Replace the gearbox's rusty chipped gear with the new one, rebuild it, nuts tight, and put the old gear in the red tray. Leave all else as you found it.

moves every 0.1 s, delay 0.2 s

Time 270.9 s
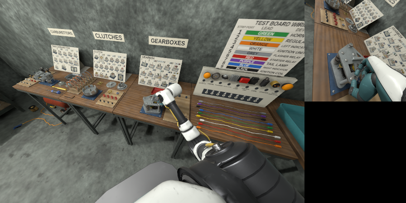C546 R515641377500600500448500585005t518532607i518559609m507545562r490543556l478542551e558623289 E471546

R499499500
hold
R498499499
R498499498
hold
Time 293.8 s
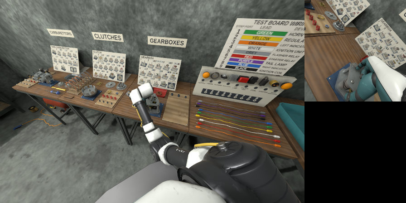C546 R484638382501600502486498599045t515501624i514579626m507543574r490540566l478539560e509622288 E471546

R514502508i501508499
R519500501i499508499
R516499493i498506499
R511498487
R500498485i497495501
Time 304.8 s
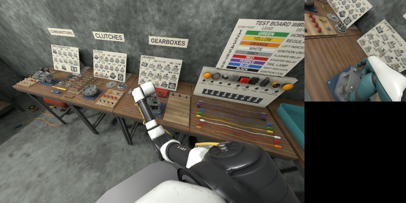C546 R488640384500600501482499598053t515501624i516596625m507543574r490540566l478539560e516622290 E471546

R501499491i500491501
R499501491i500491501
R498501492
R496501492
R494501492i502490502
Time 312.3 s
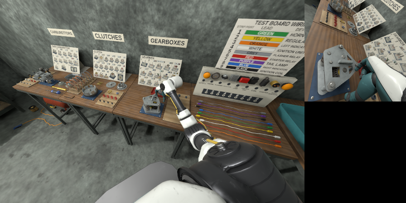C546 R515639391501600502436499577048t515501624i515585626m507543574r490540566l478539560e553617301 E471546

R492499508
R501499512
R509499513
R513498509
R515499503
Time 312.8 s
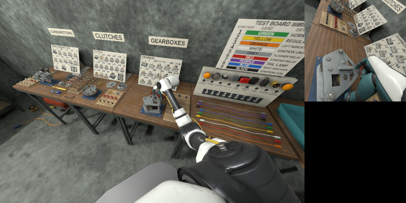C546 R514639395501600502436499577053t515501624i517595626m507543574r490540566l478539560e549616304 E471546

R514499496i497495500
R510499489i498492500
R503499485i499490501
R495499484i502489501
R486498486
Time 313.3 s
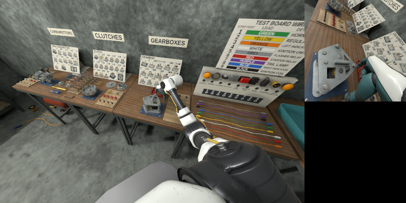C546 R518639393501600503436499577053t515501624i512595624m507543574r490540566l478539560e555616301 E471546

R481498491i503496501
R484498501i501502501
R492499508i501504500
R501499512i501506500
R509499513
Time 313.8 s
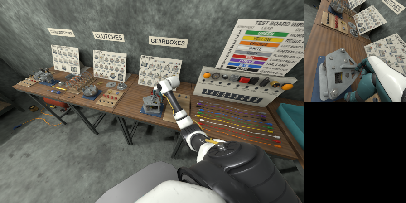C546 R512639392501600502436499577050t515501624i515589626m507543574r490540566l478539560e549617302 E471546

R514498510i499504500
R516498504
R514499496i497496500
R509500489i497493500
R502500484i498492501
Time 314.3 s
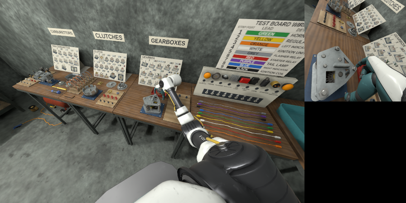C546 R517639396501600502436499577055t515501624i515599625m507543574r490540566l478539560e553615304 E471546

R495499484i500491501
R487499486i503491502
R480499490i504490502
R481499497i504497501
R491498507i501502500
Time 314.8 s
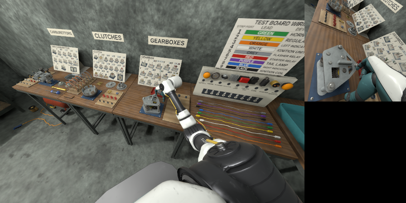C546 R513639390501600502437499577049t515501624i514588626m507543574r490540566l478539560e551618300 E471546

R501500513i501504500
R507500513i500505500
R507498507i499504499
R505499502
hold
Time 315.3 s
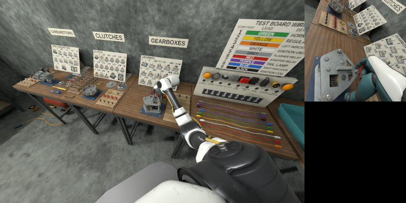C546 R513639396501600502436499577053t515501624i517595625m507543574r490540566l478539560e549615304 E471546

Ri498497500
Ri498496501
Ri498496501
R503499498i498495501
R505499499i498494501
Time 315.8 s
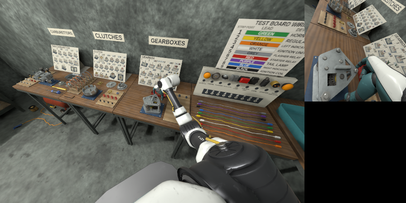C546 R513639396501600502436499577053t515501624i515596625m507543574r490540566l478539560e549615304 E471546

R507499499
R507500497i499493501
R507500495i500492500
R506500494
R504501493i502493501
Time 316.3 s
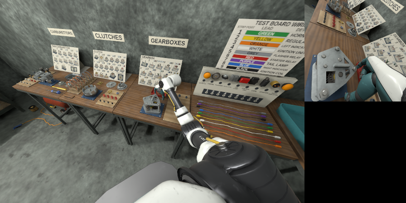C546 R516639396501600503436498577052t515501624i513594625m507543574r490540566l478539560e552615304 E471546

R503501492i502494501
R501500491i503493501
R499500490i503491501
R497500490i505490502
R499498499500500500500
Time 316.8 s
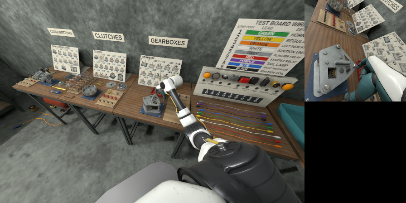C546 R517639393501600503437498578052t515501624i511594624m507543574r490540566l478539560e554616301 E471546

Ri505495501
Ri500504500
R500498499i499507499
Ri499508499
Ri499509499
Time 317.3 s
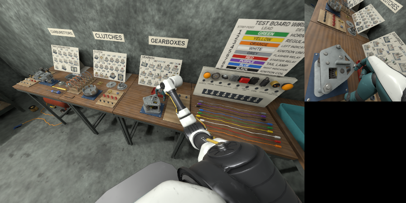C546 R517639394501600503437498578048t515501624i516586626m507543574r490540566l478539560e554616302 E471546

R500498499i498510499
R502493498i498510499
R504488498i498510498
R497487502i499508498
R488489506i500499500
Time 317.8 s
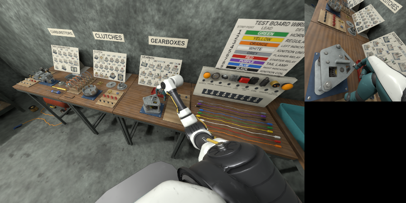C546 R519636393501600503437498578053t515501624i514596625m507543574r490540566l478539560e556615302 E471546

R482493509i501496501
R483497509i501495501
R489499505
hold
hold
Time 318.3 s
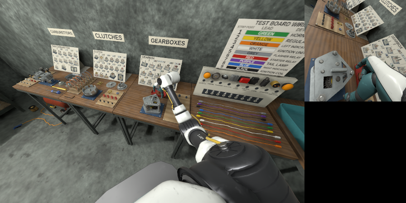C546 R512635397501600503437499577052t515501624i515593625m507543574r490540566l478539560e547614306 E471546

hold
hold
hold
R499506500499499500500
R499513499498498501500
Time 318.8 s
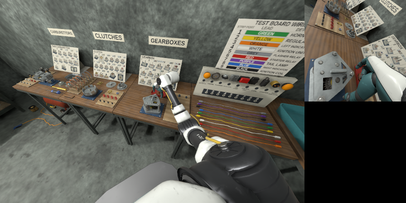C546 R512635398501600503437498577051t515501624i515592625m507543574r490540566l478539560e547614306 E471546

R502512496498498501500
R505507494
R509501496
R512500498
R512499496
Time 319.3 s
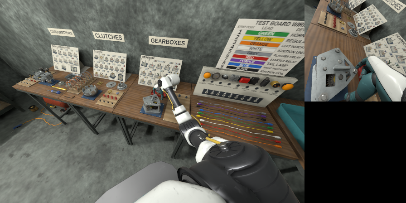C546 R514640397500600501435499576053t515501624i515595625m507543574r490540566l478539560e549614305 E471546

R510499491i499495501
R504499487i500493501
R498500484i501492502
R489499485i502491502
R482499488i504490502
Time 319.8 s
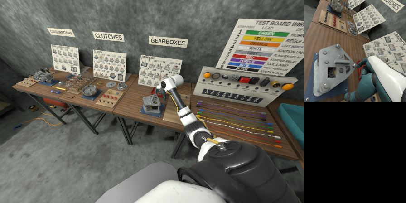C546 R517639393500600502436499577054t515501624i511597624m507543574r490540566l478539560e555615302 E471546

R478499493i506487502
R478499498i506487502
R485500502i507487502
R492502504i507489502
R502504504i506490502
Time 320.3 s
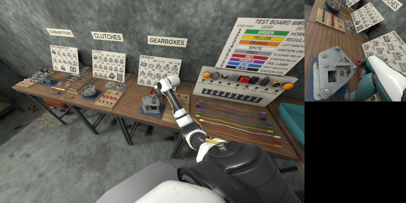C546 R512639394500600501437499578051t515501624i515591625m507543574r490540566l478539560e548616303 E471546

hold
R505502502i501498500
Ri500499500
Ri498500500
Ri497500500
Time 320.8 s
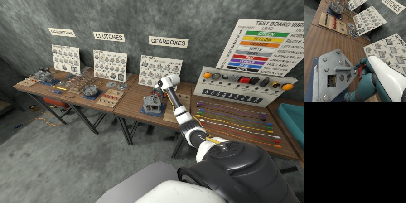C546 R513639397499600501435498576049t515501624i521588626m507543574r490540566l478539560e549614305 E471546

Ri496499500
Ri496499500
hold
Ri497498500
Ri496498499
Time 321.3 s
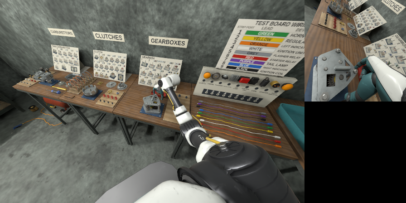C546 R513639397499600501435498576051t515501624i518592626m507543574r490540566l478539560e549614305 E471546

R501501498i496498499
hold
R502500496i498497500
R506500492i499496501
R510500488
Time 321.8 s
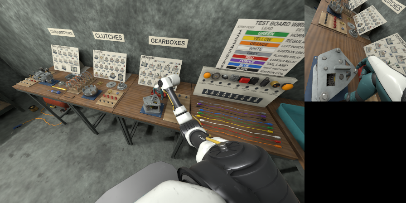C546 R513639396499600501435499576052t515501624i514594624m507543574r490540566l478539560e550615305 E471546

R512500485
R511497486i501489502
R507490490i502482503
R500486497i503482503
R491489509i502491501
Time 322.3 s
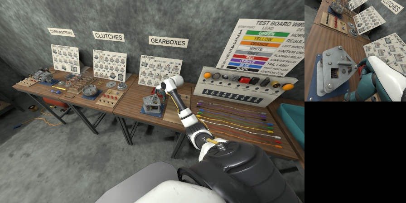C546 R518637391500600501435499576052t515501624i513594625m507543574r490540566l478539560e557615301 E471546

R484495516i501503500
R484505515i500507499
R490510509
R499510500
R504506494
